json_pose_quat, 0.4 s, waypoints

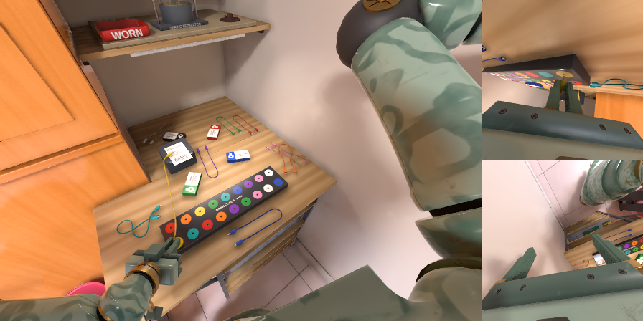R 141 -489 380, 0 0 -100, 0 100 0, 110. L 373 89 55, 69 -35 -63, 43 90 -2, 11. Base. Head -20 47. Camera 135 -27 591, 64 -24 -73, -34 -94 0
{"right": {"position": [0.141, -0.489, 0.380], "rotation": [0.000, 0.000, -1.000, 0.000], "gripper": 0.110}, "left": {"position": [0.373, 0.089, 0.055], "rotation": [0.416, 0.195, 0.882, -0.104], "gripper": 0.011}, "base": [0.000, 0.000, 0.000], "head": [-0.351, 0.816]}

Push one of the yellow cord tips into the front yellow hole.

{"left": {"position": [0.372, 0.090, 0.046], "rotation": [0.410, 0.195, 0.885, -0.103], "gripper": 0.000}}
